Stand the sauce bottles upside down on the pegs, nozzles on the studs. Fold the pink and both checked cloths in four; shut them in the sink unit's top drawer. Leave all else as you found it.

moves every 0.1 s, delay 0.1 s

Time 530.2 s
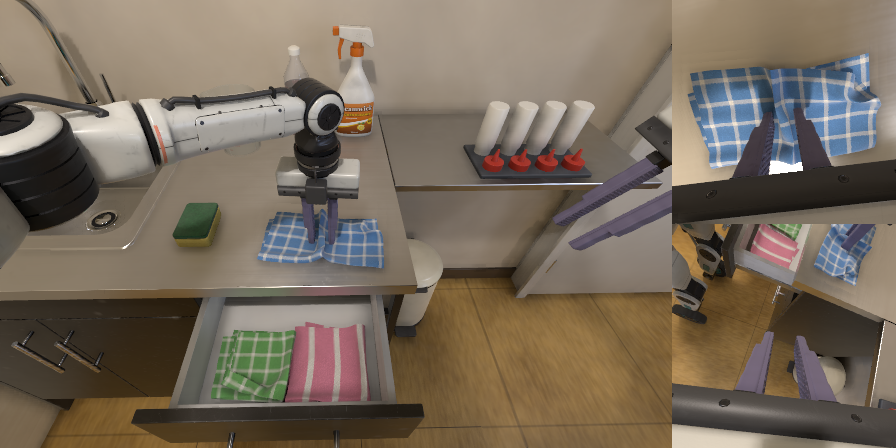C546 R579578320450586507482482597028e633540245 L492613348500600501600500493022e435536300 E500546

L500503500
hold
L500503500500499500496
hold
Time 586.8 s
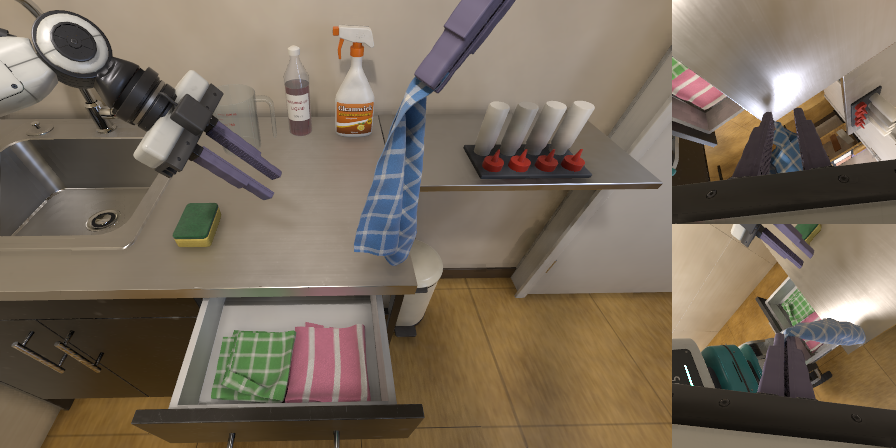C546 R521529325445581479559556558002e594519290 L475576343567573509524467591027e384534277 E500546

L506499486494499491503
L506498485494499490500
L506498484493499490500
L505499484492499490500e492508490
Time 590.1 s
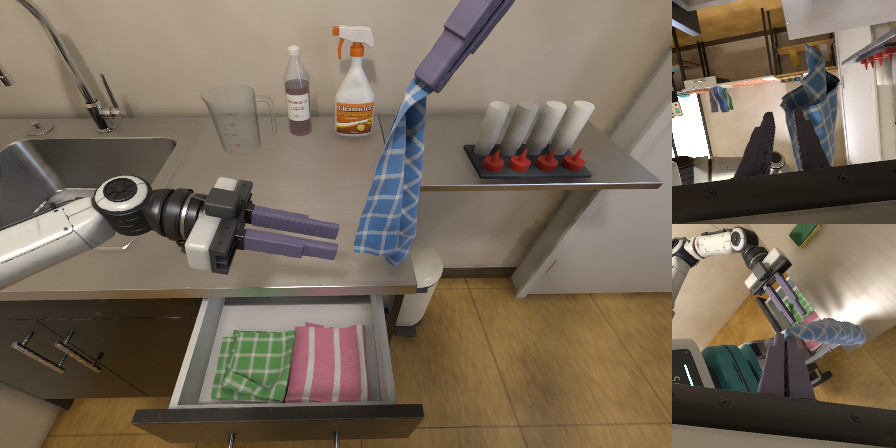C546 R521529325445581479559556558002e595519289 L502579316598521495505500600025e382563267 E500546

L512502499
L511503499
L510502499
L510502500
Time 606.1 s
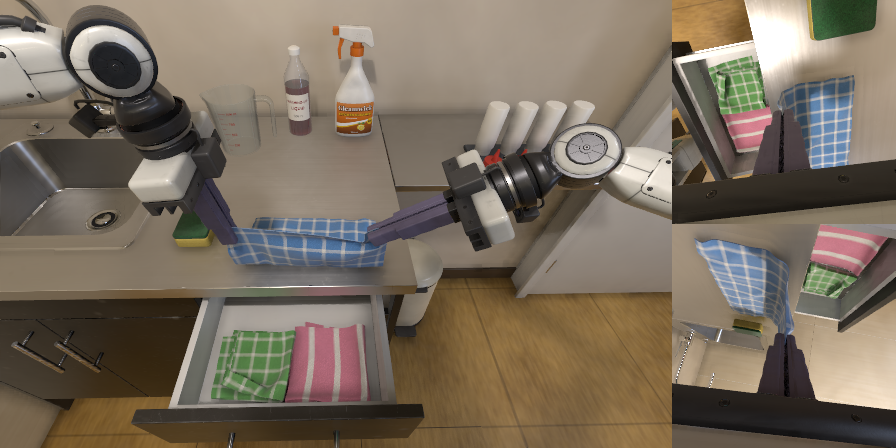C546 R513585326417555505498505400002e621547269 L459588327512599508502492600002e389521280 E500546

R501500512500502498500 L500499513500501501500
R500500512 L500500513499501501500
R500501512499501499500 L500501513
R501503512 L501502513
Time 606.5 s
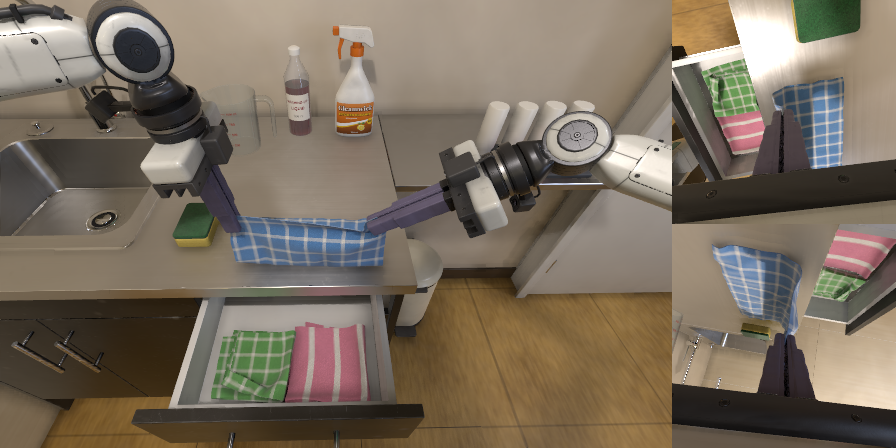C546 R513586332418557506496505400002e618547272 L459588333511599506503494600002e393521283 E500546

R501504512e494499507 L500503512500500501500
R501504512e494498507 L500504512499500501500
R501505512 L500505512499500500500
R500505512499500499500 L500505511499500500500
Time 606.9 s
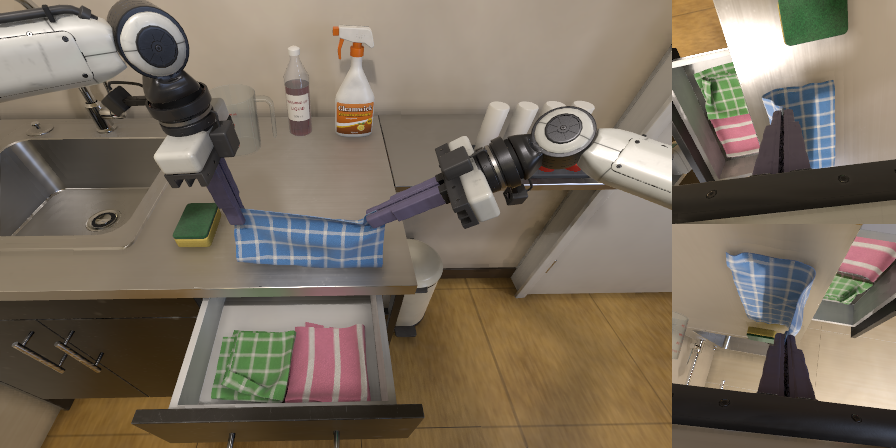C546 R513588337418557506496505400002e615547275 L460590339510599505503495600002e396522286 E500546

R501505512 L500504511
R501505512 L500505511499500500500
R501507511 L500506511
R501507511499501500500 L500507511
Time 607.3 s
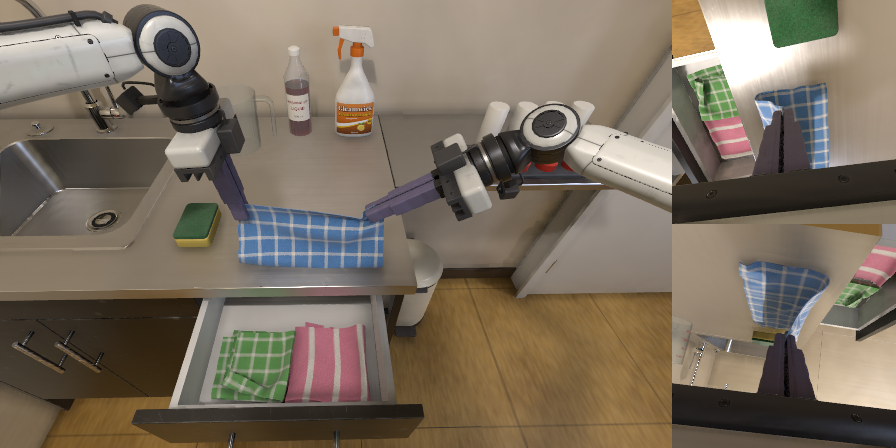C546 R513590342419558505496504400002e612549278 L460592343510599503503497600002e400524288 E500546

R501508510 L500507510500500500500
R501509509 L500508509499500500500
R501509509499500500500 L500509509
R501510509 L500509508499500500500
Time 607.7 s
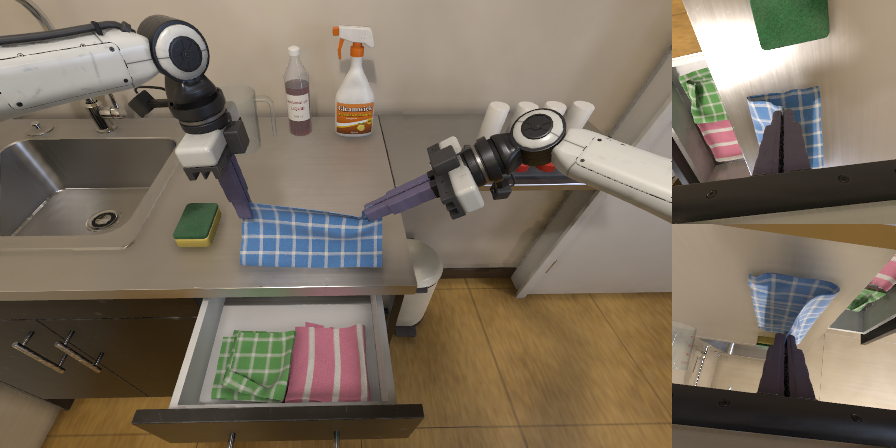C546 R514594346418558505496502400002e609551280 L460596348510599502503498600002e403526290 E500546

R501510509 L499509508
R501510509499500500500 L499510508499500501500
R501510508 L500510508
R501510507499501499500 L500510507
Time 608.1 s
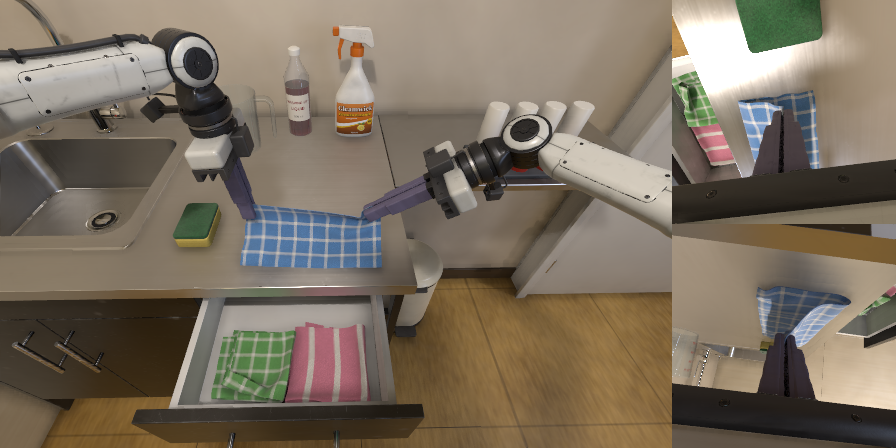C546 R514598350418557503496501400002e605553282 L460600351510600500503499600002e406529292 E500546

R501510507 L500510506500500500500
R501510506 L499510505499500500500e505503502
R501510505 L499509505e505502502
R501510504500500500500 L500510504e505502502
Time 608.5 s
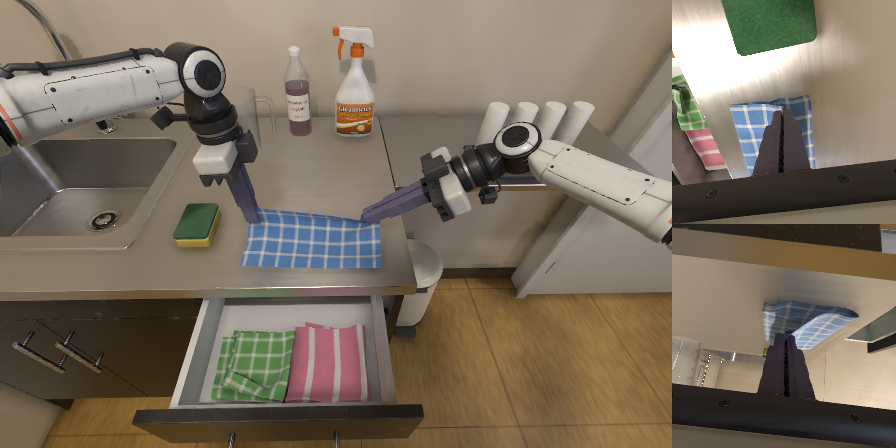C546 R514603353418558504496500400002e602556283 L460605354510600500504500600002e409531293 E500546

R501510504e496502503 L499510503e502504501
R501509504 L499509503
R501507503 L499508503
R501507502 L500507502
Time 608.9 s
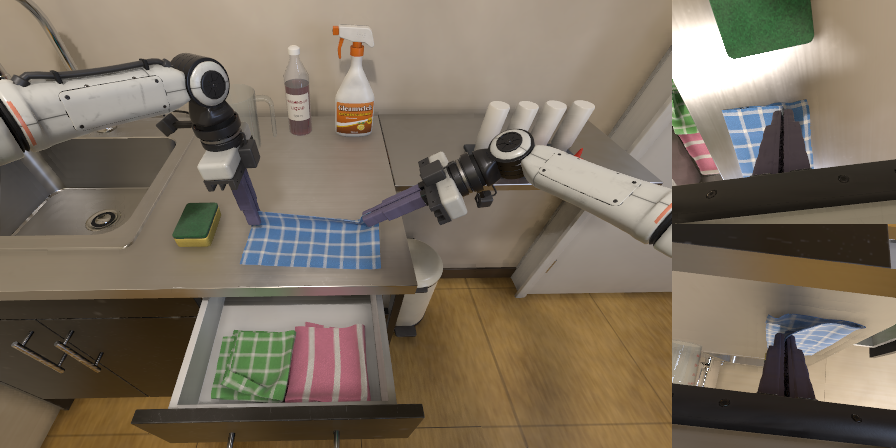C546 R514607354418557504496500400002e600556285 L460608355510600500503500600002e410532294 E500546

R502506502 L500505501
R502504501 L499504501
R501502500
L500501500
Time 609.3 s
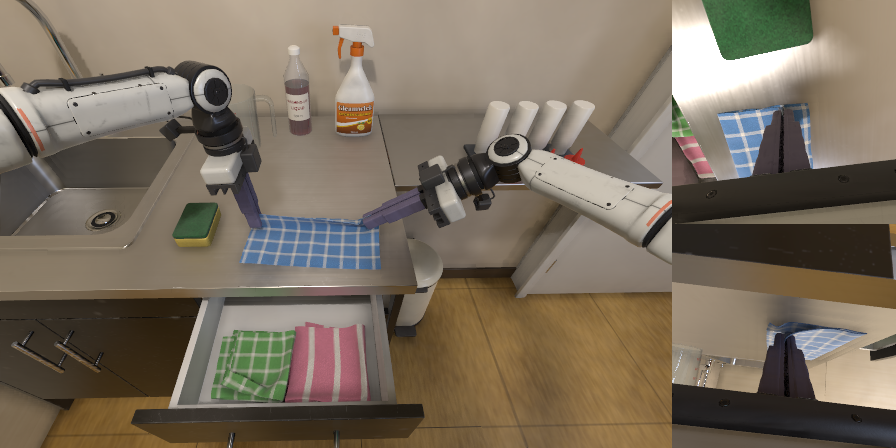C546 R514608355418558504496500400002e600557285 L460610355510600500504500600002e411533294 E500546

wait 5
R500500501500500500510 L499500500500500500510
R500500501500500500506 L499500501500500500506
R500500501499500500509 L500500501500500500509
hold
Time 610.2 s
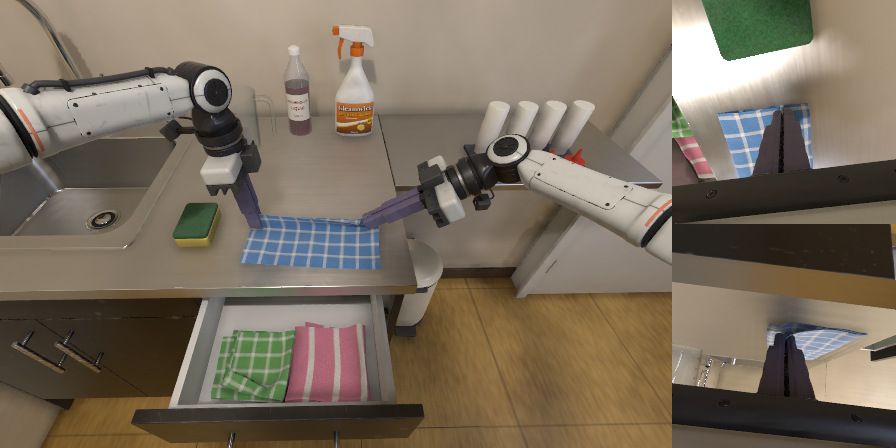C546 R514608355418558504496500400012e599557285 L459610356510600500503500600003e411533294 E500546

R499499501500500500511 L501500501500500500506
R499499501
R500499501500500500518 L500499501500500500506
R501498502 L500498502
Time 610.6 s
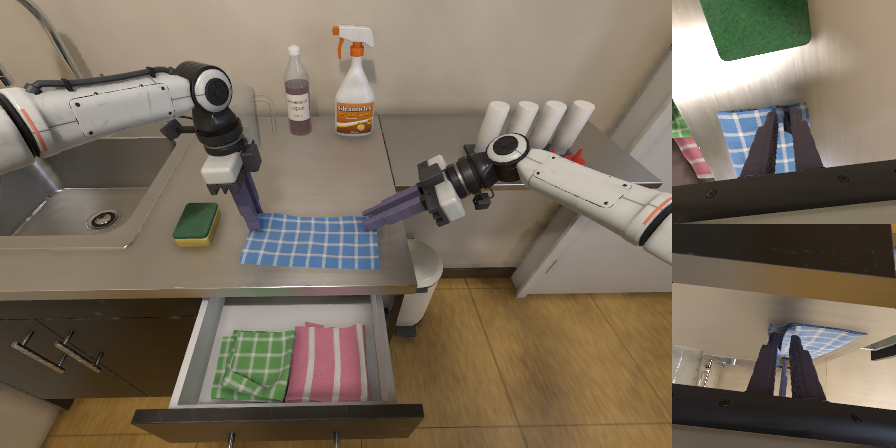C546 R514608355418558503496500400024e599557285 L460610356510600500503500600024e411533295 E500546

R503496502500500500503 L501496502500500500504
R505494501 L501493502
R509493500 L500490501
R511491500 L500487500
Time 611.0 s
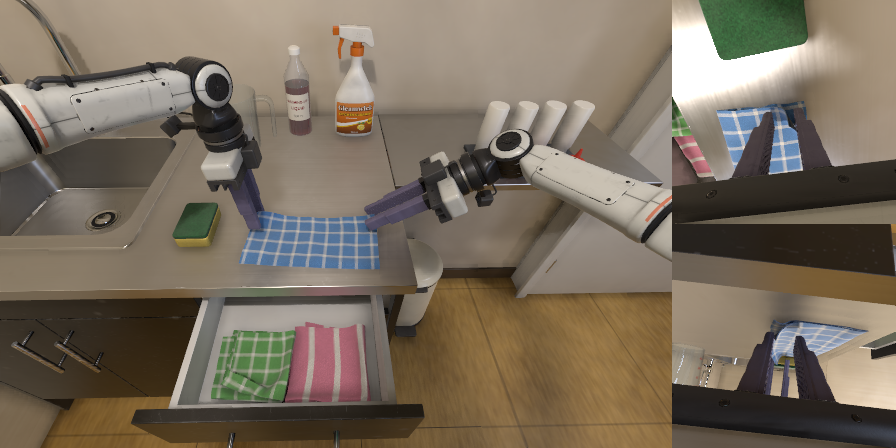C546 R516606356418558503495500400027e600556285 L460608357510600500503500600027e412532295 E500546

R514489499 L500485500
R516487498 L501484500500501500500
R517487497 L501485498500502500503
R518488495 L503487498500505500500
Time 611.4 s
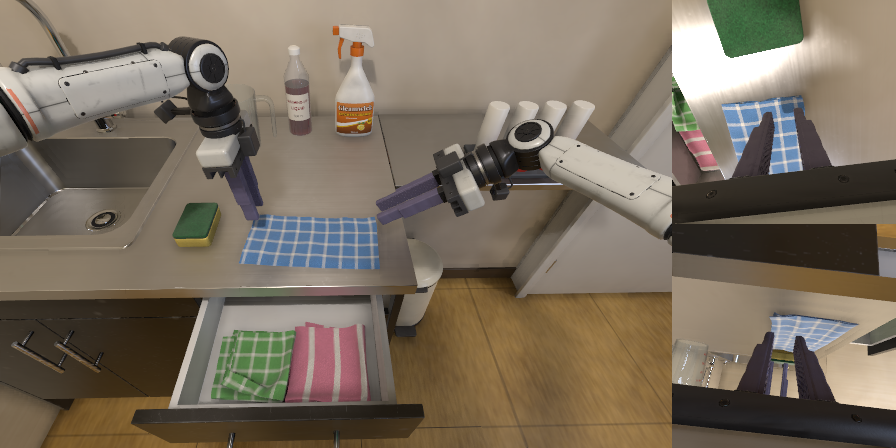C546 R523600355418558504495500400027e604554283 L460600356510600500505500600027e411529294 E500546

R520490493 L505490498500508500504
R521491491e515492490 L507494497501511501500
R522492489 L508496497501514501503
R523492487 L509498497501516501500
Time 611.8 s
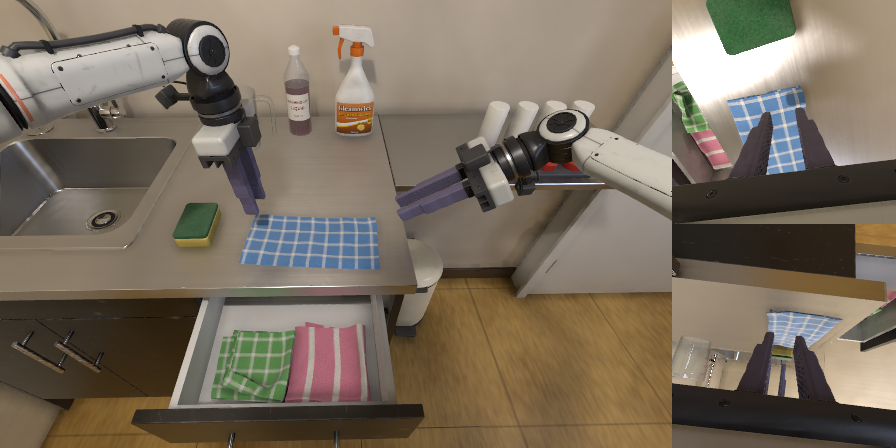C546 R533596351418558504495500400027e611551278 L463597355509600499521499598034e413528295 E500546

R523493486 L509500497501517501500e507496502
R523492486500499500500 L510500496500517501500
R523492487 L510498497501517501505
R523493486 L510499497501517500500
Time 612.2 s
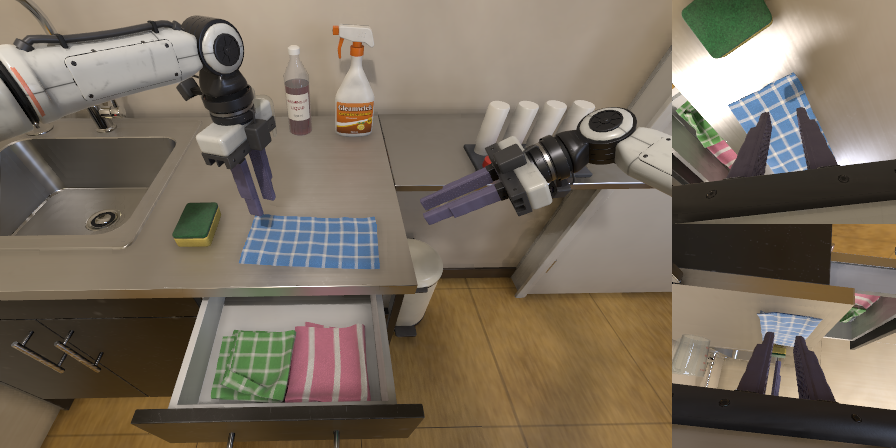C546 R543593345418558504496500400027e618549271 L467596354507600498546498589039e416527296 E500546

R523493486 L509499497501517500503
R523492486e513492484 L509499497501516501500
R522493487 L510500496501516501500
R520494487500499499500 L510501496501516501500
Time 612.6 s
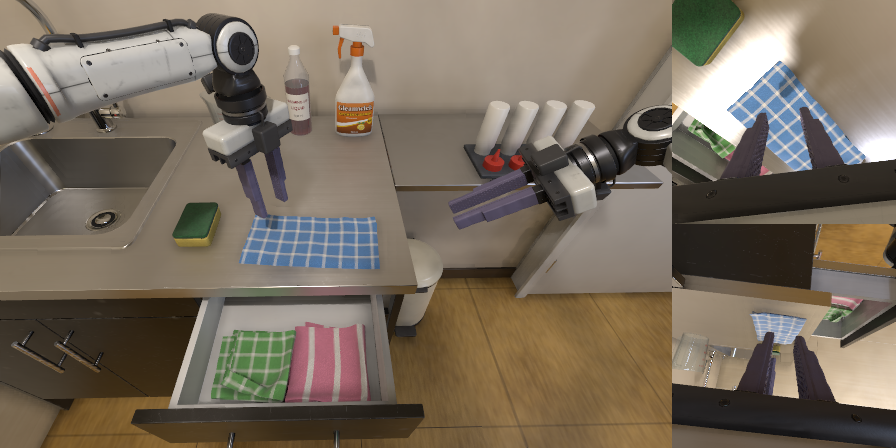C546 R552590340418558504496500400027e624547264 L471596353506600498565498576042e419527297 E500546

R519496486500498498500 L509502497500516501505
R518496486500498498500 L509503497500515501500
R516497486500498498500 L509505497501515501500
R515498486500497497500 L509506496501515500500
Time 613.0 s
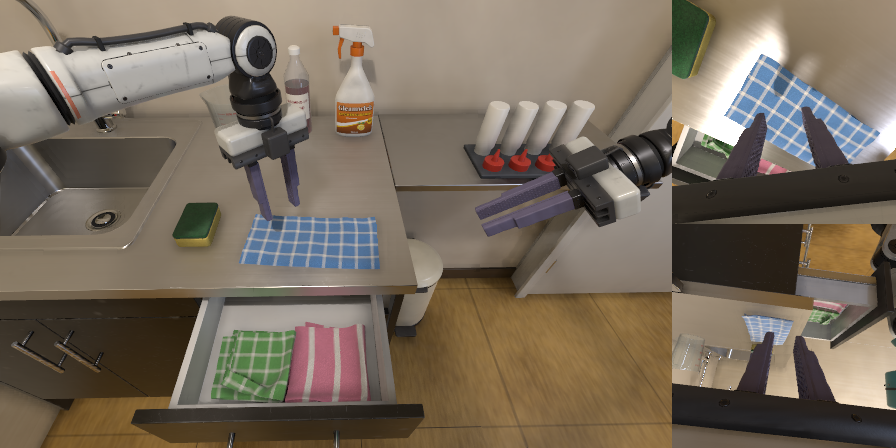C546 R560588334420560502498501400027e628545258 L475597351504600498581498558047e422528297 E500546

R514499485499497497500 L510506496501515500505e506500502
R514498486499497497500 L510505497501514501500
R514498486500497496500 L510505497501514501500
R515498485500497496500 L509506497501514500500
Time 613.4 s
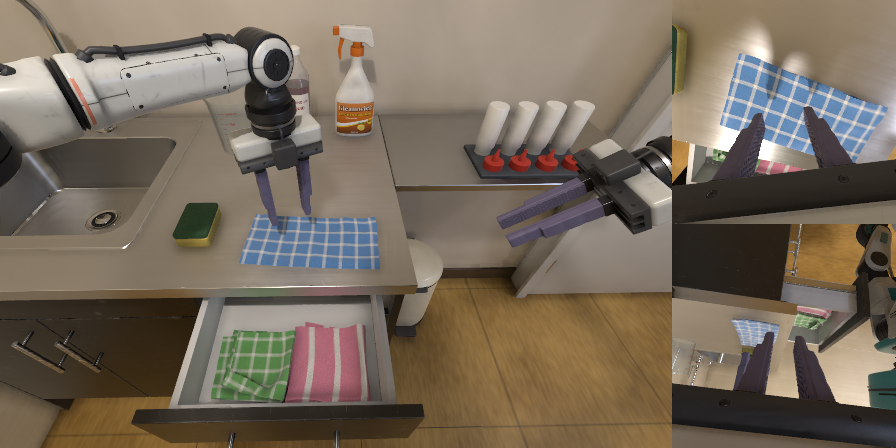C546 R567587327423564498503500400027e630543254 L480600349502600499593499536052e424529298 E500546

R514499485500497497500 L510506497501514500505
R514499486500497497500 L510505497501515501500
R514499486500497497500 L510505496500515501503
R514498486500497497500 L509506496500514501500
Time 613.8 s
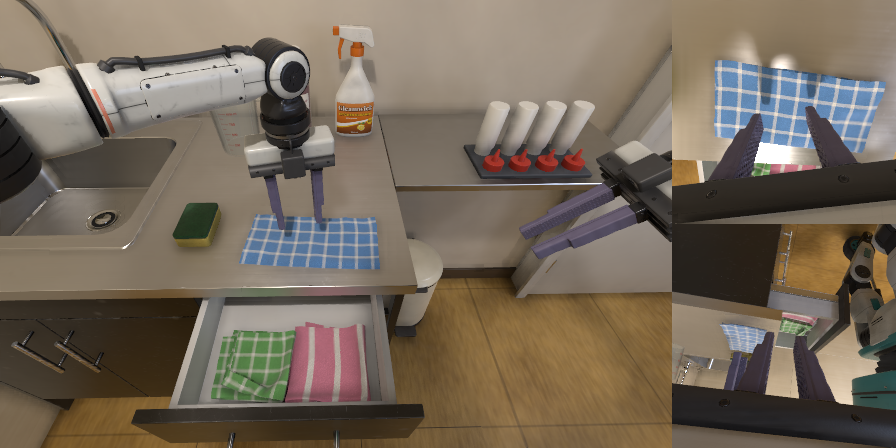C546 R573587321426568496506500400027e632541249 L484602348501600499599499516061e427530299 E500546

R513498487500498497500 L508505497501512500500
R511499490500498498500 L507504498501510500500
R508499492499498499500 L505503499500508500500
R505500495499499499500 L503502499500505500500
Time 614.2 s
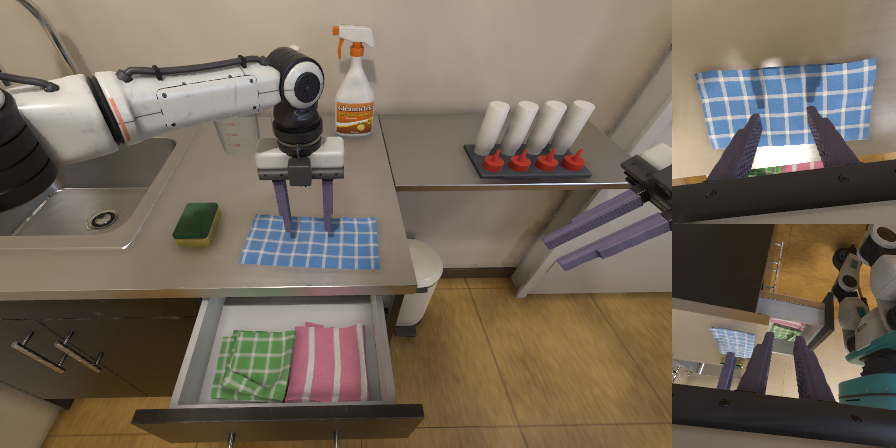C546 R579586315429570493510500400027e633540246 L487605347500600500600500498060e429532299 E500546

R502500498 L502501499500503500500
hold
hold
R500500500
